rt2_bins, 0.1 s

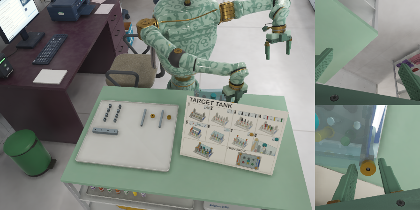R 565 59 112, 1 0 -100, -5 100 0, 35. L 428 378 232, 38 0 -92, 0 100 0, 110. Base. Camera 1312 -477 1056, -67 13 -73, 28 96 -8

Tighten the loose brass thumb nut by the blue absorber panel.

0 128 128 127 128 127 169 173 128 128 128 128 128 128 0 128 128 128
